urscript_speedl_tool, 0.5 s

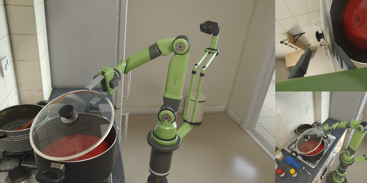R -156 417 818, -51 28 -81, 15 96 23, 64. Camera 745, 3 42 91, 100 -7 0

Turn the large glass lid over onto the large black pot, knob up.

speedl(in_tool([0.002, 0.070, 0.014, -0.60, 0.01, 0.01]), a=5)
rq_move(39)
